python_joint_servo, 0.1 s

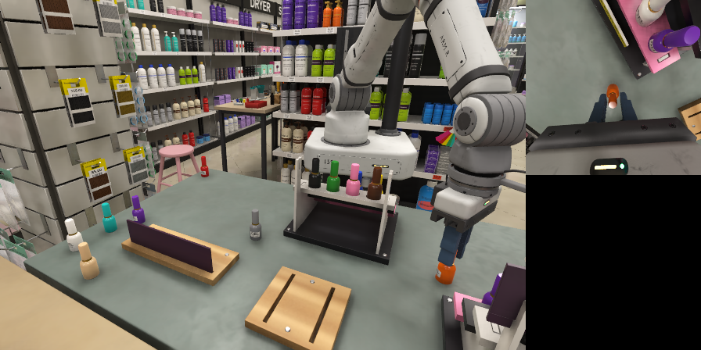R joints -20 42 95 0 43 -31, 601 196 58, -1 0 -100, 78 -63 0, 24. Torso joints 487. Base. Camera 1072 13 366, -88 -27 -38, -29 96 -1
arm.servo_j([-0.348, 0.739, 1.654, -0.003, 0.755, -0.544])
arm.gripper.move(0.024)
torso.move(0.487)
base.move(0.000, 0.000, 0.000)

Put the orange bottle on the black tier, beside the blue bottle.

arm.servo_j([-0.348, 0.745, 1.655, -0.003, 0.747, -0.544])
